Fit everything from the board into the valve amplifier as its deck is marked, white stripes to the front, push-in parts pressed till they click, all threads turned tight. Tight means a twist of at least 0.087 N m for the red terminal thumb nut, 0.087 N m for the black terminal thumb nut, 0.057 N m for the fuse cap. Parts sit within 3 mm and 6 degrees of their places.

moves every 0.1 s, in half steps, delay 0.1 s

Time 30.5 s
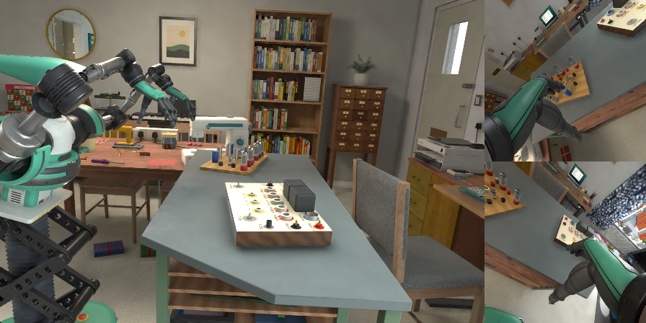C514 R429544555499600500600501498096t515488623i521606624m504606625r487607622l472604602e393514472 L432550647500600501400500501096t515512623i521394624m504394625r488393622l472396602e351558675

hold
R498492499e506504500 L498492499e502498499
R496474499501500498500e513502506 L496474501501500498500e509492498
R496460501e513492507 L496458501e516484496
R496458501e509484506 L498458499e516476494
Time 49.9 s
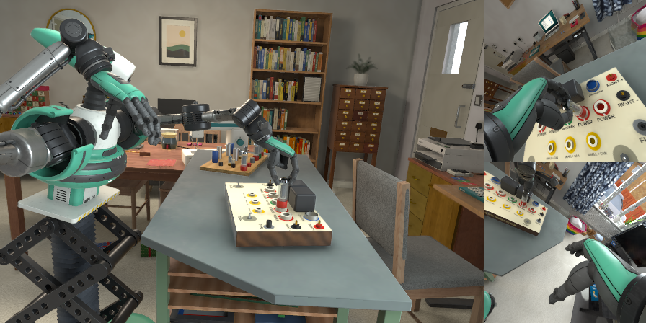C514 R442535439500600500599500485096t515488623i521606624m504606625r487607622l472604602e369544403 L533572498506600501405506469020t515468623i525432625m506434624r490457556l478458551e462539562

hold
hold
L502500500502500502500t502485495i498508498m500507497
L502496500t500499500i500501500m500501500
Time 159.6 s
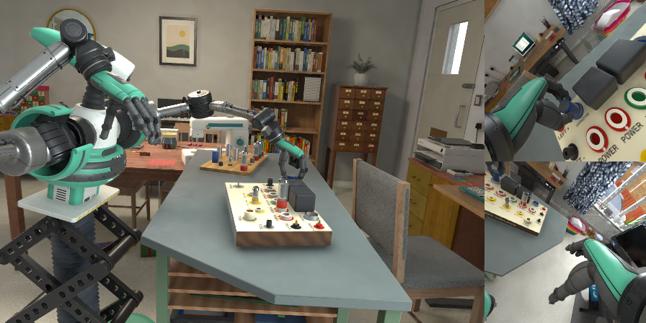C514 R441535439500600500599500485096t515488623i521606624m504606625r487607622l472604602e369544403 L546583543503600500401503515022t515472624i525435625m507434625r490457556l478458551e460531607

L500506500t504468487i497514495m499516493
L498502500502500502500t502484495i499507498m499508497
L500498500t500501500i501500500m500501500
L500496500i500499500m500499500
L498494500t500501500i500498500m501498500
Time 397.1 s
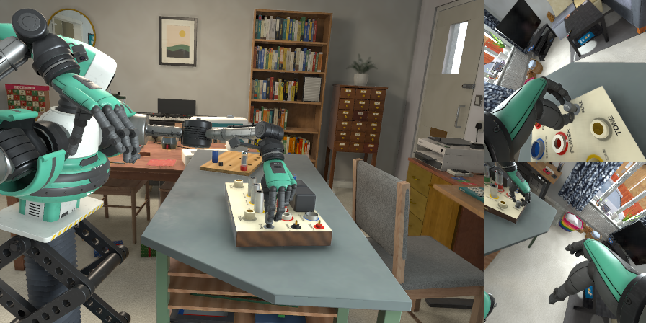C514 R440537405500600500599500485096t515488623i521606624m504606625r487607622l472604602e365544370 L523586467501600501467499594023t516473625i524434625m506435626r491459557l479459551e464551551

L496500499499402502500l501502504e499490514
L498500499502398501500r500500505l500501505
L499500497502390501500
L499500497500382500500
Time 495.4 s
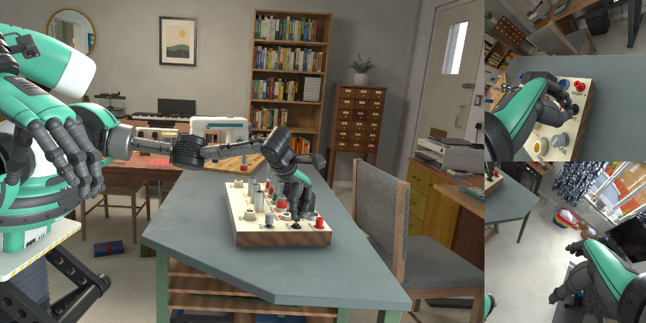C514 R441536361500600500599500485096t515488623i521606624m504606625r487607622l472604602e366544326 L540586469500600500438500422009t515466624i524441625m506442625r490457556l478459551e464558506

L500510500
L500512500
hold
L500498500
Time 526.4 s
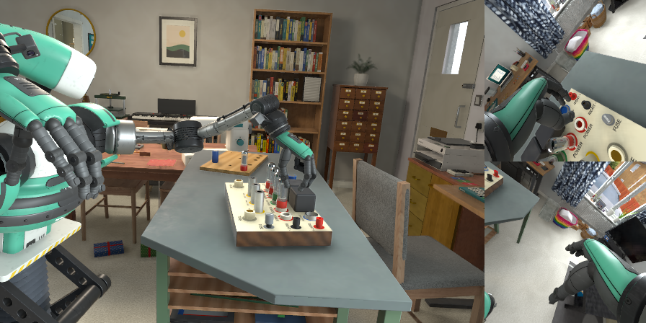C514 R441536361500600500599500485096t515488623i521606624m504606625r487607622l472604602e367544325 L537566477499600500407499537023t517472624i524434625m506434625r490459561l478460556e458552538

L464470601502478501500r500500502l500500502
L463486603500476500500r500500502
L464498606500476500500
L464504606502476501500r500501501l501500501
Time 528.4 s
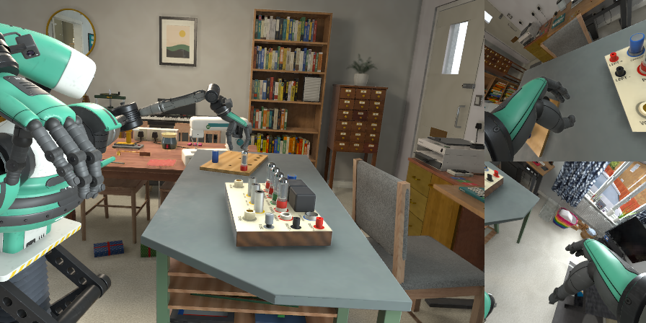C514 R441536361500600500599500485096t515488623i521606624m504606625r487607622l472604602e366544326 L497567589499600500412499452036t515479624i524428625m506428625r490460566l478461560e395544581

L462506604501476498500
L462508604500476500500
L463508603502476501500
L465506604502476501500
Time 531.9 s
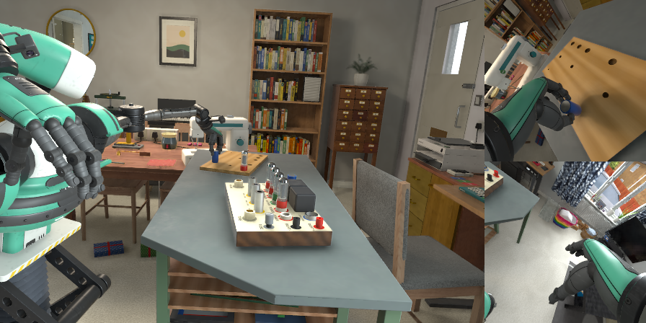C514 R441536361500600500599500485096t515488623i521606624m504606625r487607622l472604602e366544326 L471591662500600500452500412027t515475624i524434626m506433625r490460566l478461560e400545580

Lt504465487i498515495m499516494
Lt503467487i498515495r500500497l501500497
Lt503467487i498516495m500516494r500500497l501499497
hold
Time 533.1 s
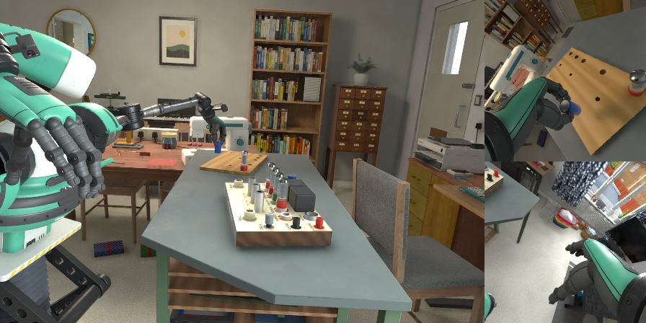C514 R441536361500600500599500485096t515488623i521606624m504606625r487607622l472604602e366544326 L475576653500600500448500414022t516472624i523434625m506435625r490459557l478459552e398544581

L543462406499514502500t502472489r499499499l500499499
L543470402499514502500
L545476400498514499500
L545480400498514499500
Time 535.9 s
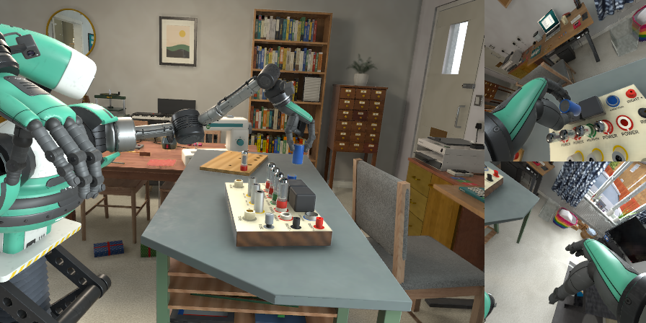C514 R441536361500600500599500485096t515488623i521606624m504606625r487607622l472604602e367544326 L544549505499600500404499471022t515472624i523434625m506435625r490457556l478458551e457544539

L537552419499510497500
L529572438499508497500
L521588454500508500500
L513586473
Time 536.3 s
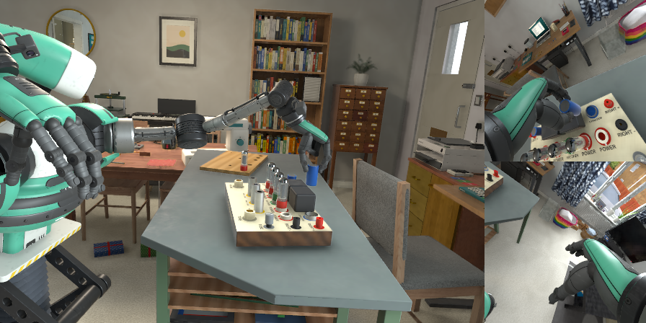C514 R441536361500600500599500485096t515488623i521606624m504606625r487607622l472604602e367544326 L552562489500600500402500478022t515472624i523434625m506435625r490457556l478458551e462545527

L506576487
L502556497
L500536500498500499500
L498516499
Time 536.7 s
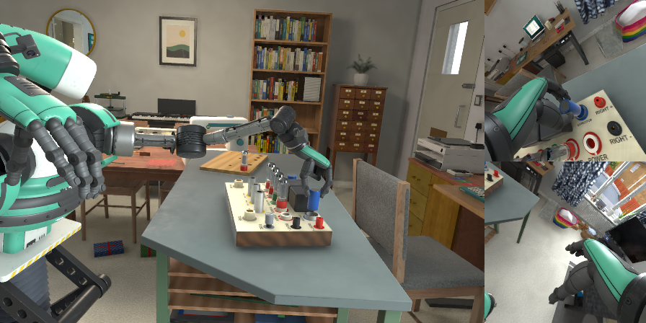C514 R441536361500600500599500485096t515488623i521606624m504606625r487607622l472604602e367544326 L553577486499600501402500480022t515472624i523434625m506435625r490457556l478458551e462553527

hold
L499500502
L499500502
hold
L497500501501500498500
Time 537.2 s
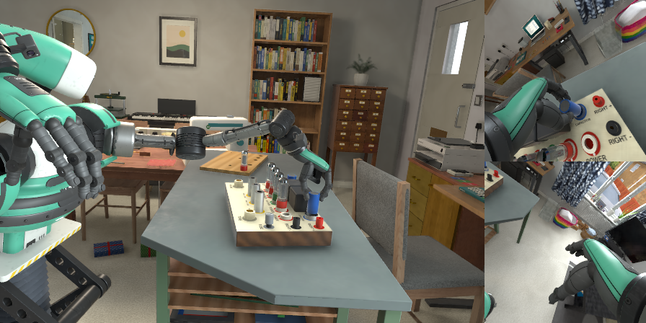C514 R441536361500600500599500485096t515488623i521606624m504606625r487607622l472604602e367544326 L553578486500600500402500480022t515472624i523434625m506435625r490457556l478458551e462555528

L496504499502500497500
L496508499
L497510501
L499510502
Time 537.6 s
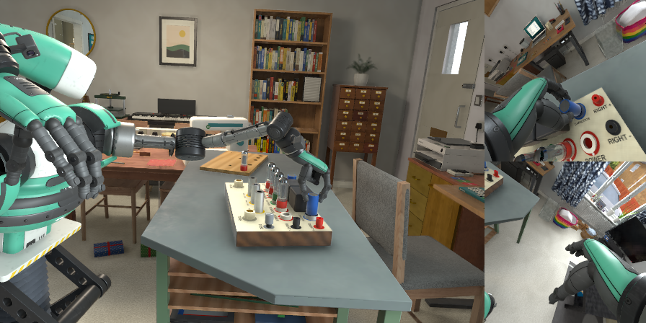C514 R441536361500600500599500485096t515488623i521606624m504606625r487607622l472604602e367544326 L553580486501600501402501480022t515472624i523434625m506435625r490457556l478458551e461556529

L500510500
L500510500
L498510499
L497510501
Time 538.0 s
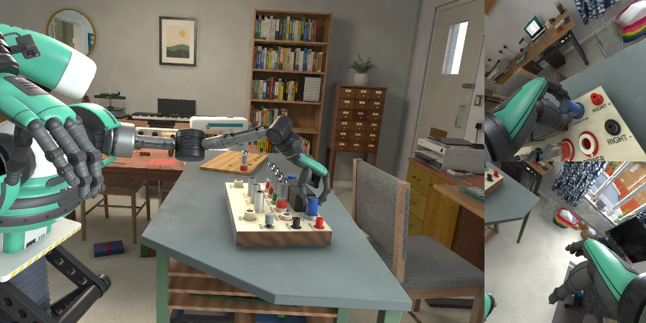C514 R441536361500600500599500485096t515488623i521606624m504606625r487607622l472604602e367544326 L553582486501600501402501480022t515472624i523434625m506435625r490457556l478458551e461557529

L499510502
L499514502
L499520502
L499522502t502471489i498515495m500516493
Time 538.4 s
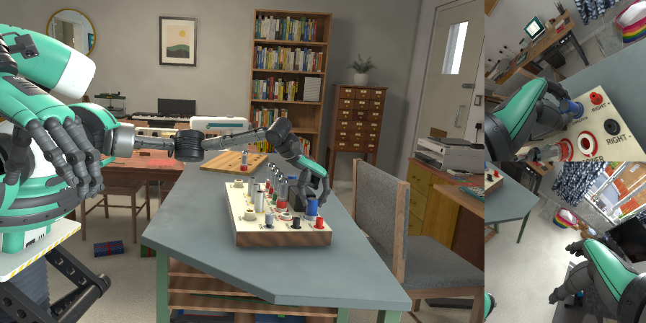C514 R440536361500600500599500485096t515488623i521606624m504606625r487607622l472604602e367544326 L553583486502600501402502480022t515471624i523433625m506434625r490457556l478458551e461558529

L497526501t502470488i498517495m499517493
L497530501e498504506
L497536501t504469487
L498540503
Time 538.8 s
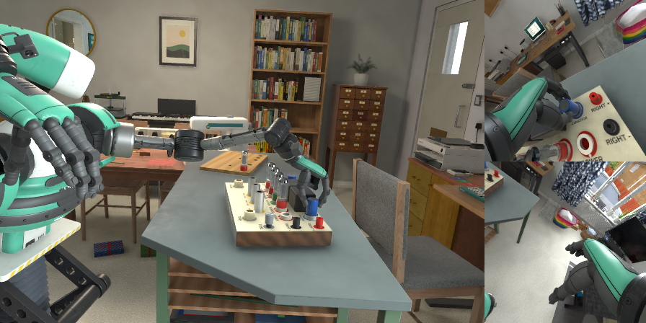C514 R440536361500600500599500485096t515488623i521606624m504606625r487607622l472604602e367544326 L552583486503600501402503480022t515470623i524433625m505434625r490457556l478458551e461558530

L498544503
L498548503
L498550503
L506504502501500503500
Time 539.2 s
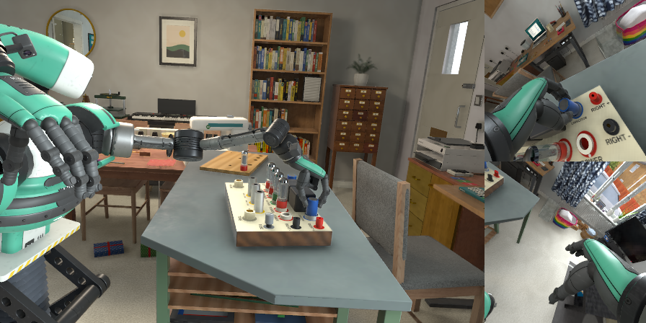C514 R440536361500600500599500485096t515488623i521606624m504606625r487607622l472604602e366544326 L552583486504600500402504480021t515469623i524433625m505433624r490457556l478458551e460558531

L506504502
R506500502 L503508502501500503500
Lt504468487i498515495m501515494
Lt504467486
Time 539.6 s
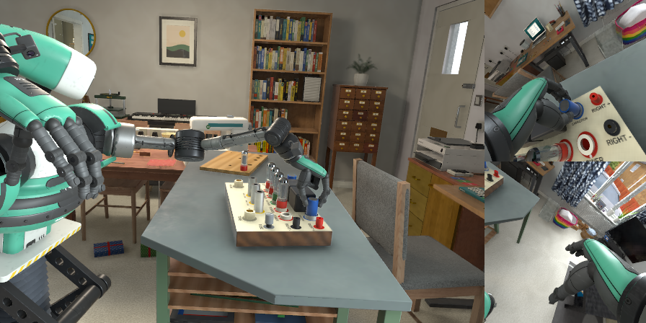C514 R441536361500600500599500485096t515488623i521606624m504606625r487607622l472604602e367544326 L553583486503600501402503481022t515471623i524434625m505435625r490457556l478458551e461558530

hold
L499508502501500503500t502475491i498512496m499512495
L499502502t500491498i499504499m499504499
L499498502501498503500t500501500i499500500m499500500
L499496502t500501500i500499500m500499500
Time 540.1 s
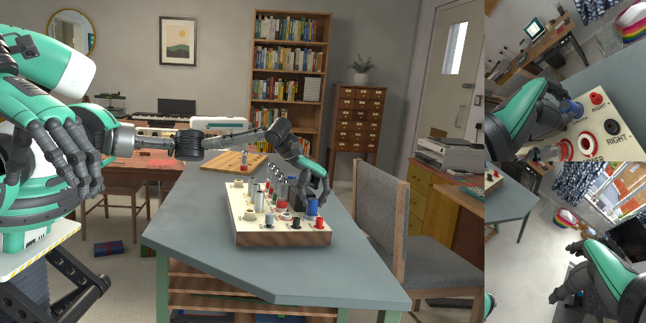C514 R441537361500600500599500485096t515488623i521606624m504606625r487607622l472604602e367544326 L553583486502600501402502481023t515471623i524433625m505434625r490457556l478458551e461557530

L499494502t500502500i500499500m501499500
L499482502t500502500i500498500m501498500
L499464502t500504500i500496500m500496500
L497446505m500497500
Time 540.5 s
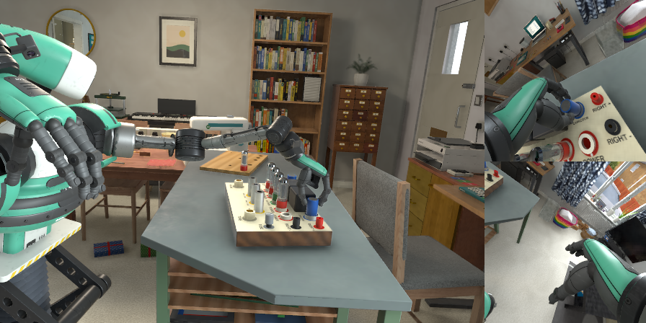C514 R441536361500600500599500485096t515488623i521606624m504606625r487607622l472604602e367544326 L552581486502600501402502480028t515474624i524431626m506432625r490457556l478458551e461556529

L496434514500498500500t500503500r500501502l500501501
L490434534502492501500i499500500r500503503l500502504
L482440556500486500500i500501500m500499500r500502506l501503504
L474454579500480500500i500501500r500500504l501501505
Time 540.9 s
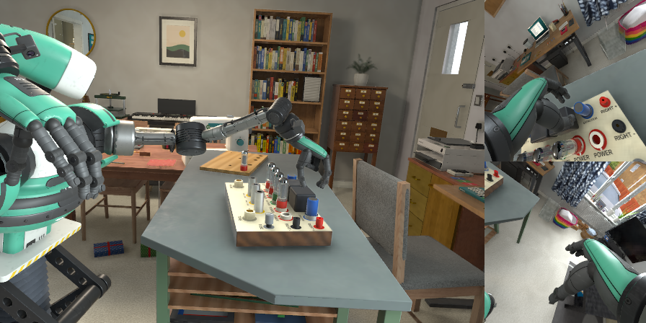C514 R441537361500600500599500485096t515488623i521606624m504606625r487607622l472604602e367544326 L551568490501600501403502477034t515478624i524427626m506429625r490458558l478459552e461551530

L470468596500476500500t500500501r500500503e477488557
L468482603499474502500r500500502l501500502e471494562
L468490603499474502500r500500502l500500502e471498558
L468498603500474500500r500500502e467506557
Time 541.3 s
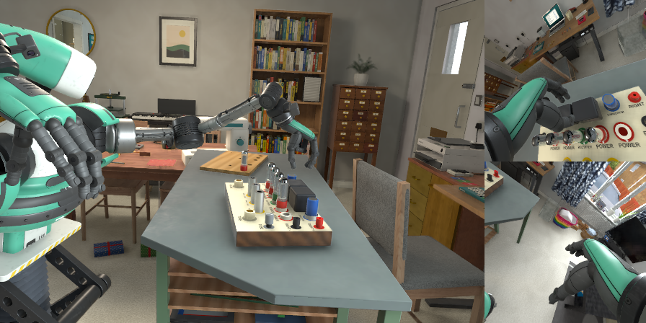C514 R441536361500600500599500485096t515488623i521606624m504606625r487607622l472604602e366544326 L545561509502600501408502461035t515478624i524428626m506428625r490459562l478461557e456549541

L468502603500472500500r500500502l500500502e467504553
L468504603501472503500r500500502e462506550
L468504603501474503500l501500501e462502547
L468504603500474500500r500501501
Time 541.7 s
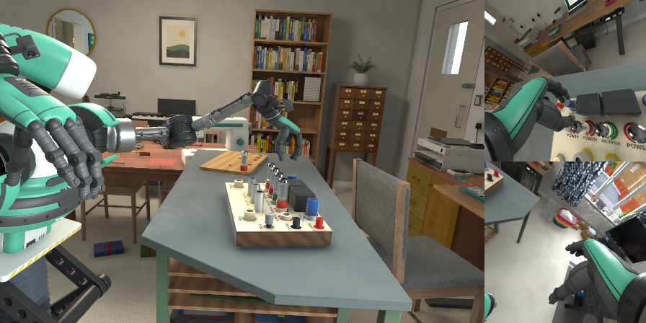C514 R441537361500600500599500485096t515488623i521606624m504606625r487607622l472604602e366544326 L538561531501600501418501443035t515478625i524428626m506428625r490459565l478461559e449550553

L468506603500474500500
L468504603500474500500
L468504603500474500500
L468504603499474502500
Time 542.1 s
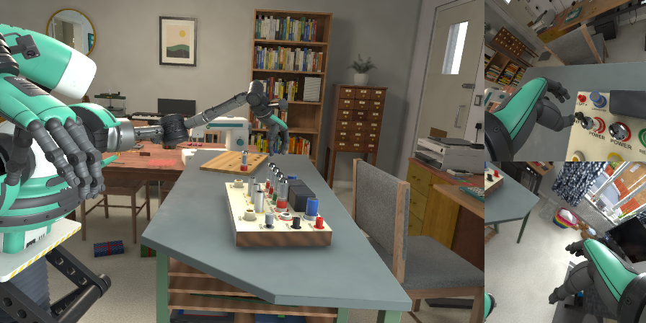C514 R441536361500600500599500485096t515488623i521606624m504606625r487607622l472604602e366544326 L531562553501600500430501429035t515478625i524428626m506428625r490460566l479461559e440550562

L466504602501474503500
L467504601502472501500
L469504602500472500500
L468504603500474500500
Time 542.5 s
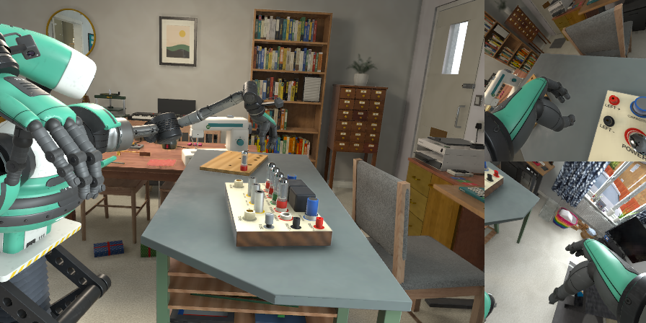C514 R441536361500600500599500485096t515488623i521606624m504606625r487607622l472604602e366544326 L524563575500600500446500416035t515478625i524428626m506428625r490460566l479461559e433550568

L468504603500474500500e476490515
L468504603500474500500
L468504603500474500500
L469508602502474501500
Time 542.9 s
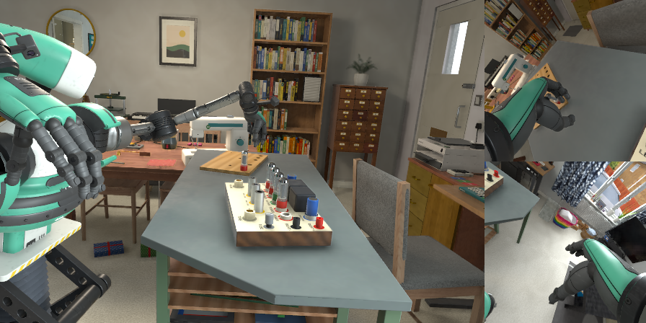C514 R441536361500600500599500485096t515488623i521606624m504606625r487607622l472604602e366544326 L517564598500600500463500407035t515478625i524428626m506428625r490460566l479461559e429549571

L469510602502474501500
L468516599502474501500
L472520594501476498500
L477526578501480498500
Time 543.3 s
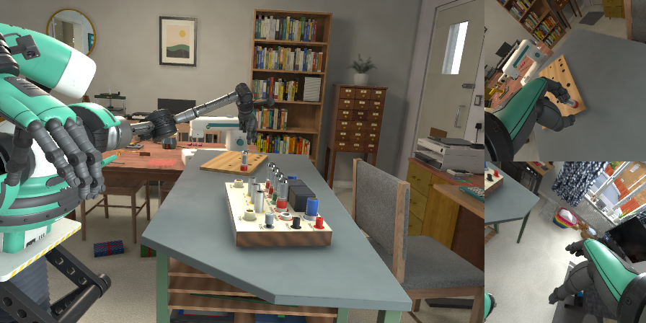C514 R441537361500600500599500485096t515488623i521606624m504606625r487607622l472604602e366544326 L510566619500600499482499402035t515478625i524428626m506428625r490460566l479461559e429548571

L483532558502484501500
L491534532502490501500
L498528511
L499516502
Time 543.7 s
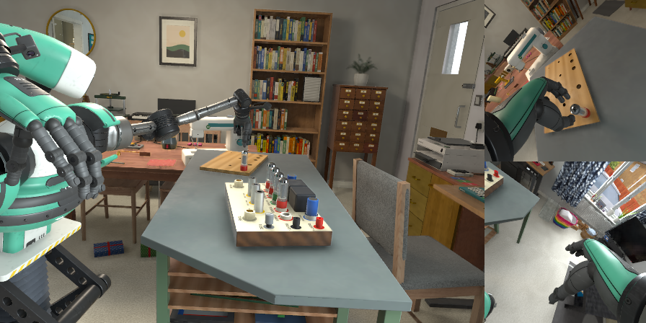C514 R441537361500600500599500485096t515488623i521606624m504606625r487607622l472604602e366544326 L505573632500600499493499400035t515478625i524428626m506428625r490460566l479461559e431548569

hold
L500500500
hold
hold
L500508500
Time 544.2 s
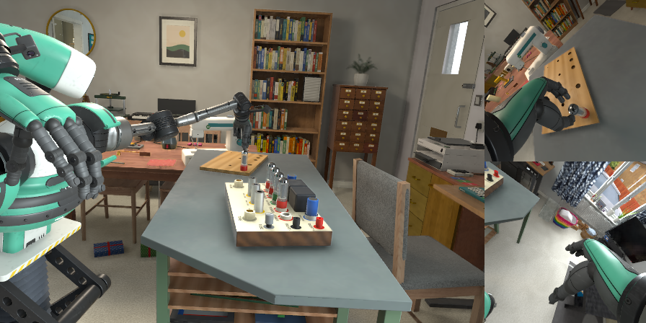C514 R441537361500600500599500485096t515488623i521606624m504606625r487607622l472604602e366544326 L505575633500600500494500400035t515478625i524428626m506428625r490460566l479461559e430549570

L498518499
L497530501
L499536502t500496500i500504500m500503500
L500530500t500494500i500506500m500505500
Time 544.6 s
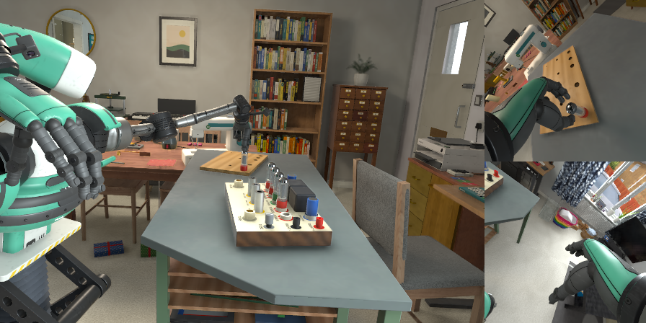C514 R441537361500600500599500485096t515488623i521606624m504606625r487607622l472604602e366544326 L505579633500600500494500400035t515478625i524428626m506428625r490460566l479461559e429550570

L500520500t500494500i500506500m500505500
L500510500t500495500i500505500m500505500
L500506500t500494498i499503499m500502499
Lt501486496i499507498m500505498r500500497l500500498
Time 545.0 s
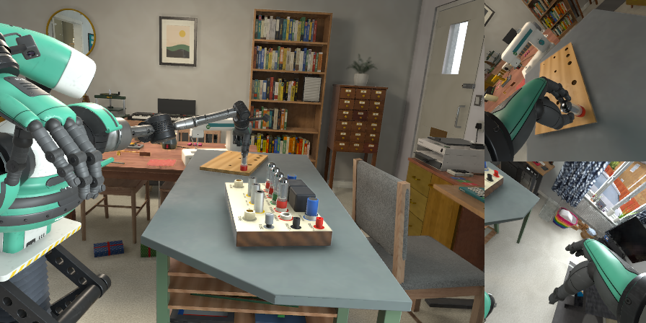C514 R441537361500600500599500485096t515488623i521606624m504606625r487607622l472604602e366544326 L505584633500600500494500400024t515473625i524434626m506433626r490460566l479461559e428552571

Lt502478492i498511496m500509496
L500502500t503474490i498514495m500511495r500500497l501500497
Lt503472489i498515495m500513495r500500497
L500500500500506500500l501499498
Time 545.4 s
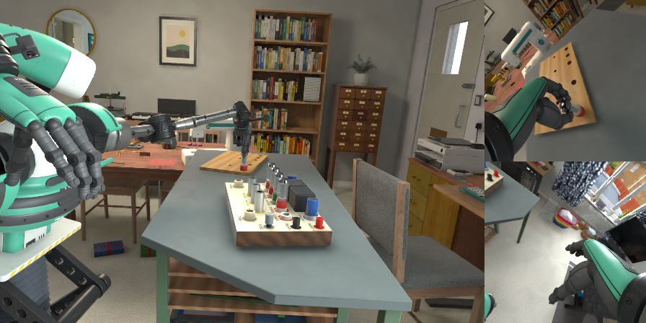C514 R441537361500600500599500485096t515488623i521606624m504606625r487607622l472604602e366544326 L505584633500600500494500400021t515470624i524435625m506434625r490460563l479461557e428552571

L499500502500532500500r500500497l500500498
L498502503500562500500t503476491i497513496m499511495l500500498
L498500503498578499500t502483494i498510497m499508497r500499497l500500498
L499500502498582499500t502481494i498511497m499509497r500499497l500499498
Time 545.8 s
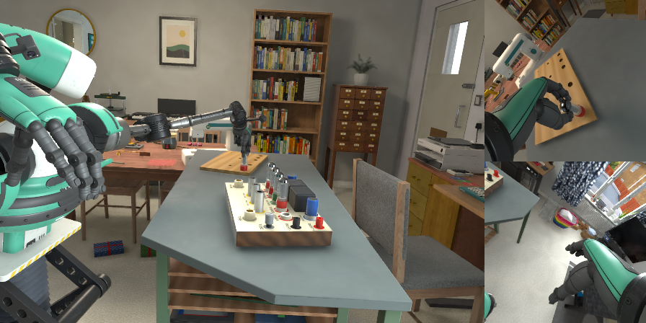C514 R441537361500600500599500485096t515488623i521606624m504606625r487607622l472604602e366544326 L505584633499600500471500404020t515470624i524435625m506434625r490460560l479460554e422552574

L502500501499582497500t503479493l500499498
L502500501499582497500t503478492i498512496m500510496r500499498l500499498
L502500501499582497500m500509496
L502500501501576498500t502484495i498509497m500507497
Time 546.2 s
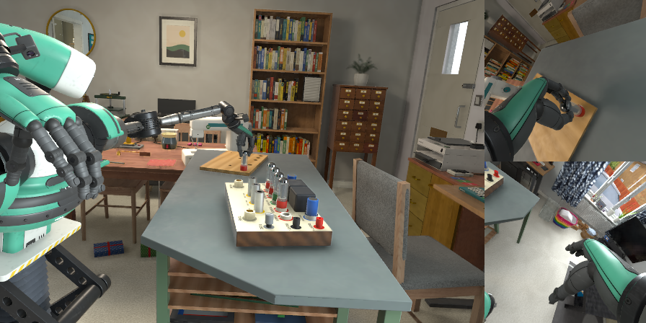C514 R441537361500600500599500485096t515488623i521606624m504606625r487607622l472604602e366544326 L505584633499600500422499437021t516470624i524435625m506435625r490459557l478459552e414550577

L502498501501548498500t500494499i499503500m500502500
L500498500500520500500t500501500i500499500m500499500r500501501l500500501
L497498501500504500500t500501500i500499500m500499500
L498498499500494500500t500501500i500498500m500498500
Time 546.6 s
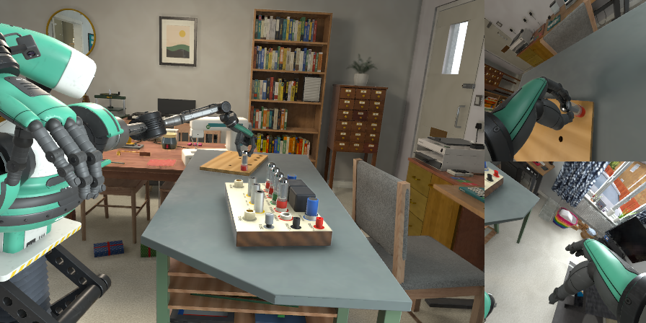C514 R441537361500600500599500485096t515488623i521606624m504606625r487607622l472604602e366544326 L506584633500600500405500470023t515472624i524434626m506434625r490459557l478459551e419550576

L499498502500460500500t500502500i500498500m500498500
L499500502499426502500t500503500i500497500m500497500
L498502499499408502500t500502500m500498500
L499502497502398501500t500502500i500499500r500500503l501501502e514502497
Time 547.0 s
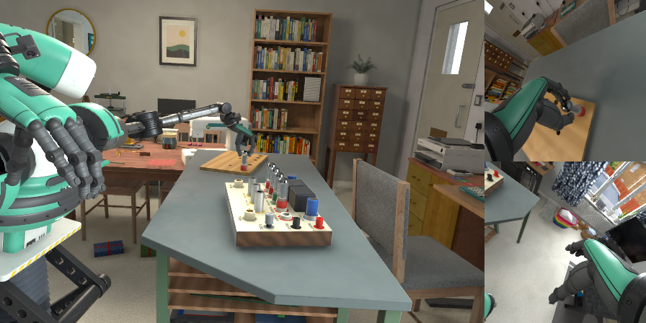C514 R441536361500600500599500485096t515488623i521606624m504606625r487607622l472604602e366544326 L505584633499600500416499445028t515474624i524431625m506431625r490460557l478459552e414550577

L501500498502390501500r500501504l501501504
L503498499500384500500
L501500498500404500500t500496500i499505500m501504500r500500506l500501505
L501500496501450503500l500501504
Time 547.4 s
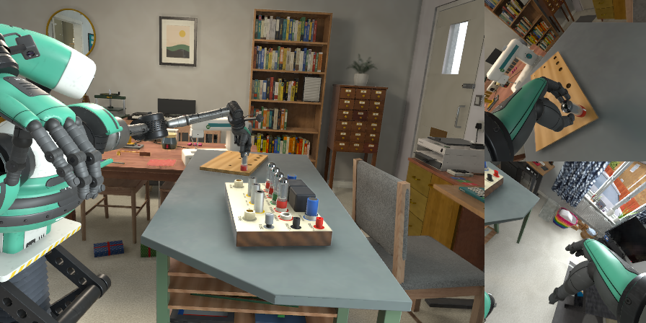C514 R441536361500600500599500485096t515488623i521606624m504606625r487607622l472604602e366544326 L505584633501600499480500402031t515476624i524430625m506430625r490461561l479460556e424551573

L498500499501484503500i500505500m500505500
Lt500501500i500501500m500505500
Lt500496499i500503499m500501499
Lt501484495i499508497m500505497r500499498l501500498
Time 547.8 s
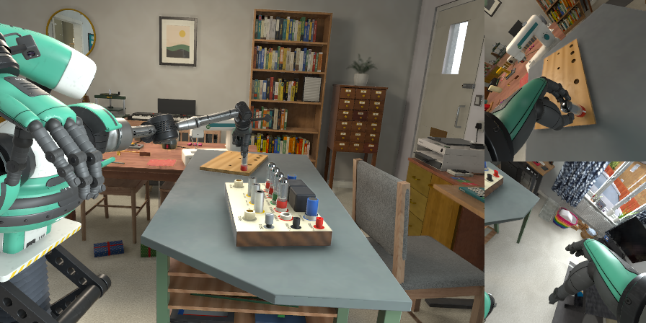C514 R441536361500600500599500485096t515488623i521606624m504606625r487607622l472604602e366544326 L505584633500600500503500400024t515474624i524434626m506435625r490460566l478461559e431552569

L501500498t502477493i498511497m499507497r500500497
Lm499508497l501500497
Lt503481494i498511497r500500497
L500492500r500500497l501500497
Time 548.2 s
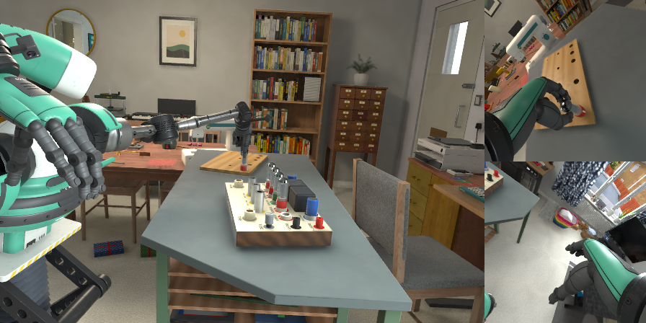C514 R441537361500600500599500485096t515488623i521606624m504606625r487607622l472604602e366544326 L505584633500600500503500400021t515471623i524434625m506436624r490460563l479461557e431552569

L500478500i499512496r500500497
L501458496500502500500r500500497l500500498
L502440487500506500500r500500497l500500498
L507428468500516500500
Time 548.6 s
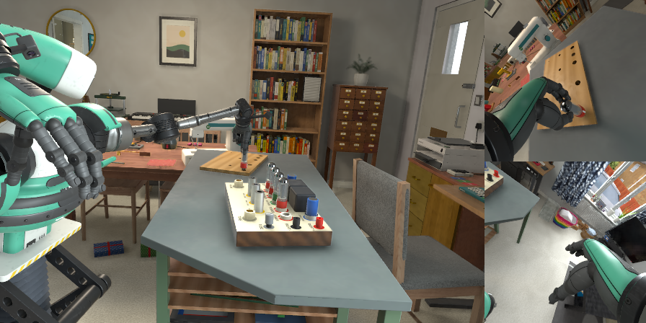C514 R441537361500600500599500485096t515488623i521606624m504606625r487607622l472604602e366544326 L505580633500600500502500400021t515471624i524434625m506436624r491460560l480461554e431550569

L510426444500526500500t503478492i498513496m500509496r499499498l500499498
L513432422500536500500t503475491i497515495m500511495e469490518
L515442409500544500500t503473490i497516495m500512495l500499499
L517452401500548500500r500499499l500499499
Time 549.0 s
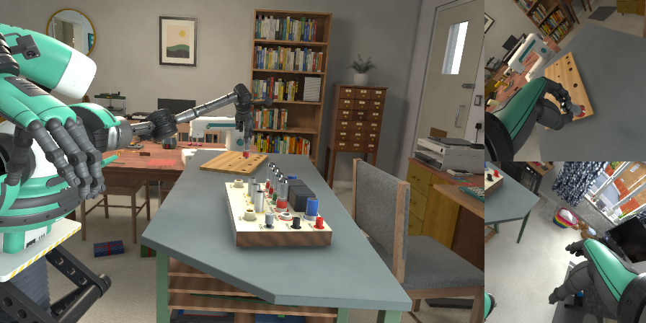C514 R441537361500600500599500485096t515488623i521606624m504606625r487607622l472604602e366544326 L508565622500600500484500401020t515471623i524434625m506436624r490460557l479460552e428548571

L521462396499550502500
L520470393497550501500r500498499l500499499
L520474393497550501500
L520476393498552499500
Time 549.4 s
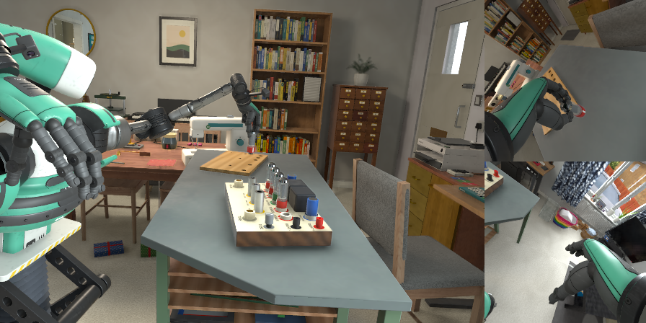C514 R441537361500600500599500485096t515488623i521606624m504606625r487607622l472604602e366544326 L512556600500600501451500413020t515471624i524434625m506436624r490458556l478459551e424547573

L521476392498552499500
L521478392497552501500e511492495
L521476392499552502500e519496489
L521476392500550500500e523498487
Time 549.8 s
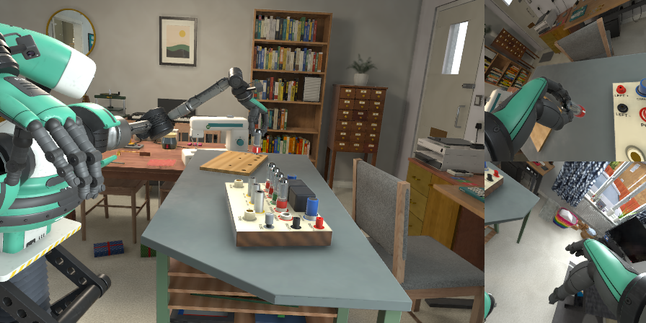C514 R441537361500600500599500485096t515488623i521606624m504606625r487607622l472604602e366544326 L516551577500600500422500438020t515471624i524434625m506436624r490457556l478459551e425547573

L521478392498550499500t504475491i498515495m499510496
L521474392498550499500t504474490m499511496
L520476393498552499500t504472489i498516494
L520476393498552499500t503479493i498513496m500508497r500499499
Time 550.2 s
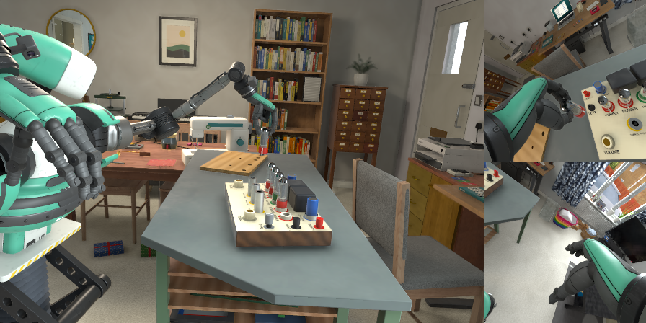C514 R441537361500600500599500485096t515488623i521606624m504606625r487607622l472604602e367544326 L521546554500600501404500471020t515471624i524434625m506436624r490457556l478459551e432546569

L520476393497550501500t503478493
L522476395499550502500t503481494i498512496m500507497
L523476393500550500500
L521478392498550499500
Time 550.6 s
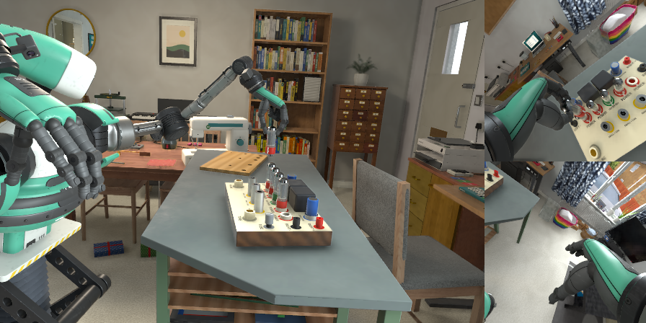C514 R441536361500600500599500485096t515488623i521606624m504606625r487607622l472604602e367544326 L526541531499600500400499508020t515471624i524434625m506436624r490457555l478459551e442545561

L520482391498550499500
L520492393498552499500t502479493e539486444
L520506393498550499500
L518524400498546499500t503476492i497514496m500509497
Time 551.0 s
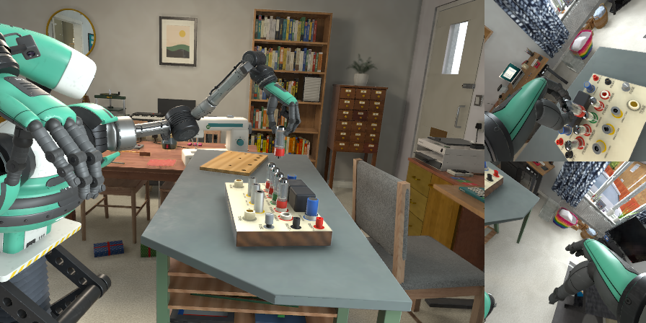C514 R441537361500600500599500485096t515488623i521606624m504606625r487607622l472604602e366544326 L530538508499600500411499545020t515471624i524434625m506437624r490457555l478459550e452542548

L517550413500542500500t504473490i497516495m500510496
L515570431498534499500t504472489m500511495
L510586449498524499500i498517494
L505588467498516499500
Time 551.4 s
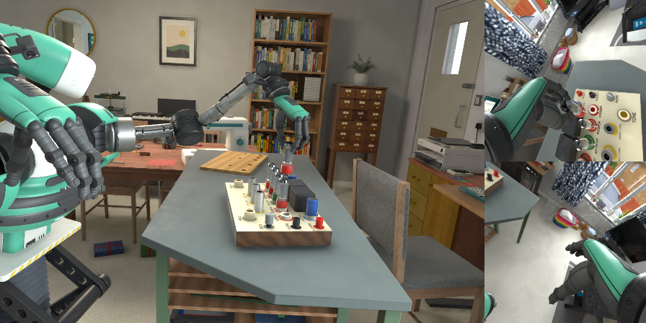C514 R441537361500600500599500485096t515488623i521606624m504606625r487607622l472604602e366544326 L534548488500600500429499570020t515470624i523434625m506436624r490457555l478459550e458546539

L502580482t502479493i498514496m500508497
L500564493500504500500t502482494i498513496m500507497e490532515
L499546497e491520513
L500528500e493512510
